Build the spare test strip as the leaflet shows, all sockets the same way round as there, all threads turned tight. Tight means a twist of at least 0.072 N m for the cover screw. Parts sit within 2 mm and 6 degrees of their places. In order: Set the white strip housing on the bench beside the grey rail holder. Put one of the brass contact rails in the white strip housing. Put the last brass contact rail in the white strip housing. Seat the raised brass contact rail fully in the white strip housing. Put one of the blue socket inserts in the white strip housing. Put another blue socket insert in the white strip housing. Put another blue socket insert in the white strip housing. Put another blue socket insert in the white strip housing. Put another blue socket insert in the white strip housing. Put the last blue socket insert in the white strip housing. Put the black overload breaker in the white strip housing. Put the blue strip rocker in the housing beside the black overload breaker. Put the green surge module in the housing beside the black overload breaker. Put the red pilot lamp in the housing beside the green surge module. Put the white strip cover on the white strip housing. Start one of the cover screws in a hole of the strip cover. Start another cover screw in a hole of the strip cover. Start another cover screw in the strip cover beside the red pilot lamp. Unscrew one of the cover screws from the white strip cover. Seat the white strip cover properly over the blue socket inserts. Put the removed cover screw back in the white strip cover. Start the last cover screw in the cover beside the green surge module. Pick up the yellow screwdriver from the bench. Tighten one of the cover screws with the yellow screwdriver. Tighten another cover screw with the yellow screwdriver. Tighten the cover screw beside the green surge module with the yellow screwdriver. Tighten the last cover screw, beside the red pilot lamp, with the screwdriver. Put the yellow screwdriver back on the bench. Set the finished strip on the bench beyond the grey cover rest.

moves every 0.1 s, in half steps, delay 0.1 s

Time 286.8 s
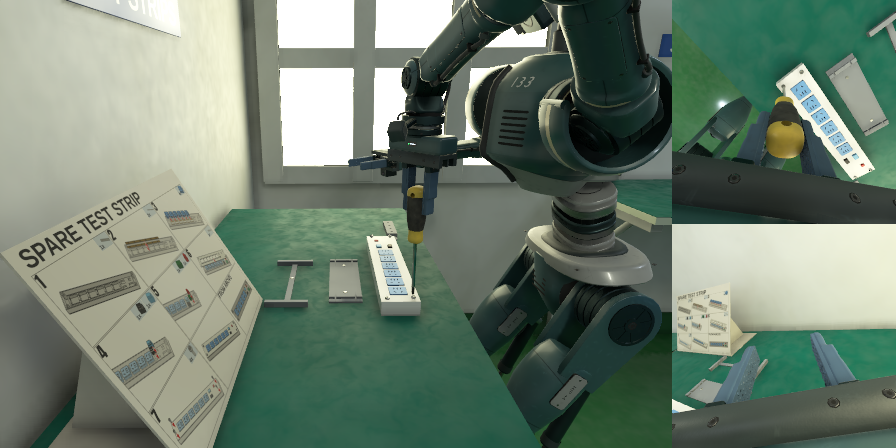C517 R514549542411506455455500589058e633539592 L537552432500600501431499572032e559467365

hold
hold
hold
L500500500500550500500
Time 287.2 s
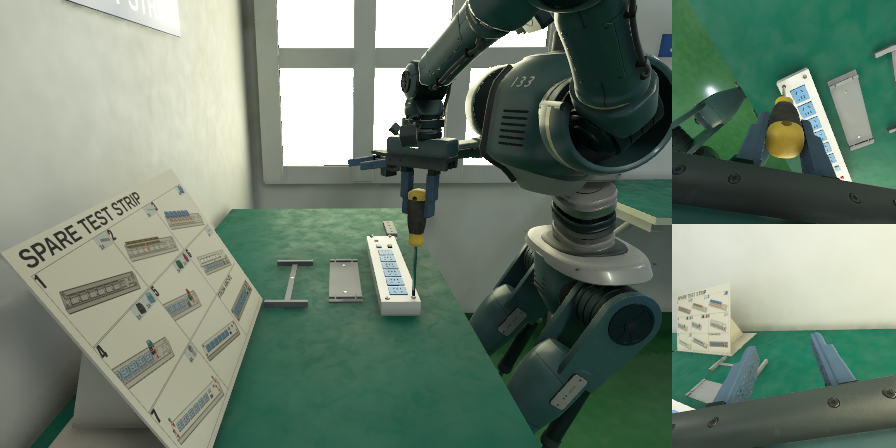C517 R514549542411506455455500589058e633540592 L537553432500600501421500561032e557469365

L498500501500600500500
L498502501500618500500e492522491
L498502501500618500500
L498502501501618502500
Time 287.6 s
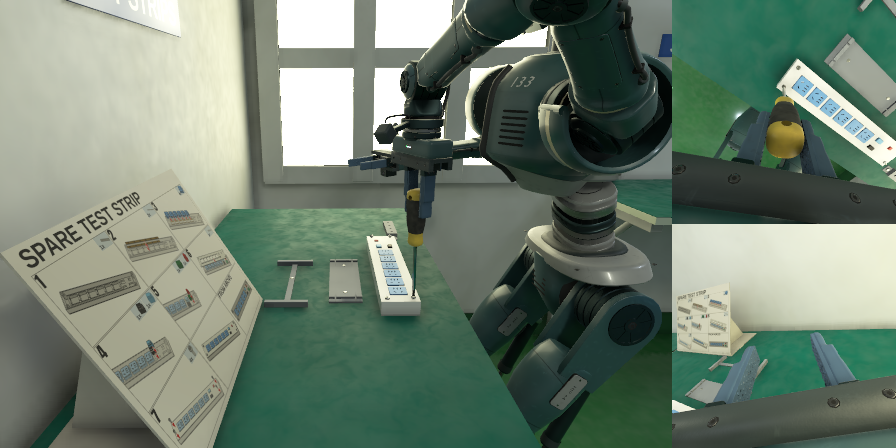C517 R514549542411506455455500589058e633540592 L537553432501600500467500595032e556473363

L498502501501618502500e495520491
L498502501500618500500
L498502501500612500500
L498502501502586499500e496512493
